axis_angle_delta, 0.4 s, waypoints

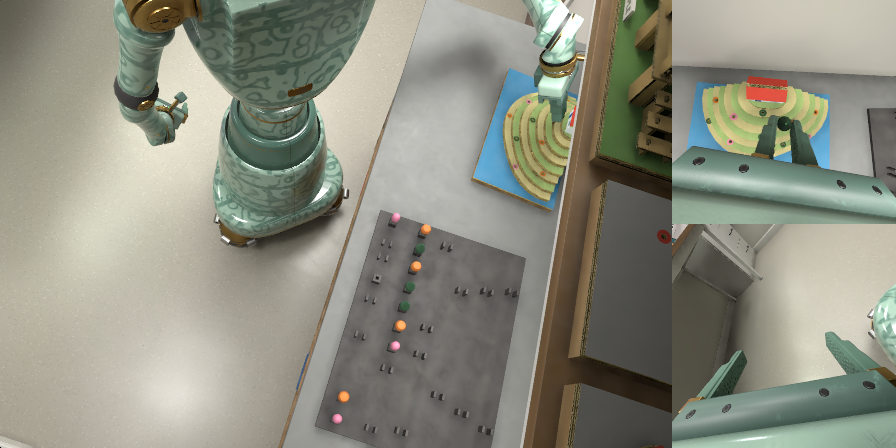R -215 -260 529, -81 25 -53, 53 71 -47, 110. L 440 486 1005, 43 27 -86, 57 -82 3, 19. Base. Camera 759 -320 1945, -27 24 -93, 42 90 11

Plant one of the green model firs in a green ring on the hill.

right position: 0.0 0.0 0.0
left position: -1.3 3.3 0.1; rotation: -0.12 0.29 0.95 5.9; gripper: 1.7
base: 0.0 0.0 0.0
